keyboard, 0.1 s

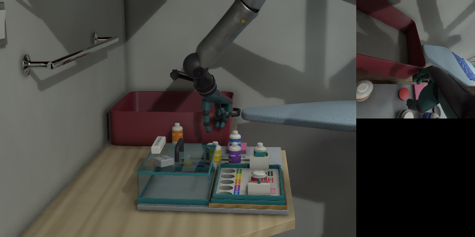R 106 451 1828, 0 100 0, 61 0 79, 49, tips 15 15 125, 24 79 126, 6 78 126, -10 40 66, -21 39 60. Base. Camera 541, 0 23 97, 100 2 0

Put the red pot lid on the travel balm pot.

> f11 x1
